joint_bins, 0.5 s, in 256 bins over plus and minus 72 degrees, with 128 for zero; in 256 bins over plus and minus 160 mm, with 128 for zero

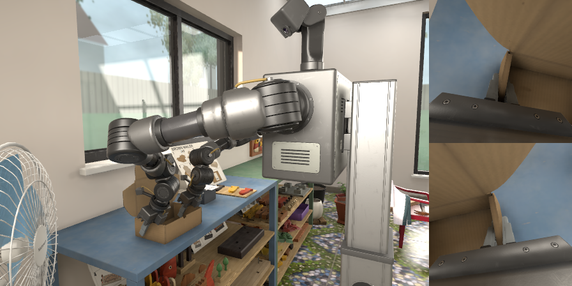R joints 75 11 -106 86 -60 -43 -19, 592 -79 25, 53 -1 -85, -1 -100 0, 9. L joints 79 19 -113 93 -52 -43 -22, 595 140 27, 54 0 -84, 1 -100 0, 10. Torso joints 777. Base. Camera -151 871 447, 52 -85 -10, -86 -52 -1

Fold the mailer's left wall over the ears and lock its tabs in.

131 129 131 133 121 128 134 60 132 129 131 136 118 127 136 59 128 128 128 128
